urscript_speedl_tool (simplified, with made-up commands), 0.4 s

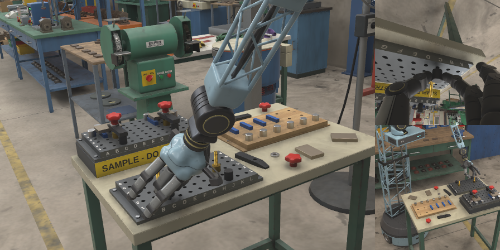R -73 512 931, -39 84 38, -71 0 -71, 20, tips 0 -24 176, 30 94 176, 0 19 178, -30 95 176. Camera 570, -2 35 94, 100 6 0

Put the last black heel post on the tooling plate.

speedl(in_tool([0.012, -0.001, 0.016, 0.00, 0.00, 0.00]), a=5)
rq_move(248)
set_thumb([0.000, 0.000, 0.000])
set_index([0.000, 0.000, 0.000])
set_middle([0.000, 0.000, 0.000])
set_ring([0.000, 0.000, 0.000])
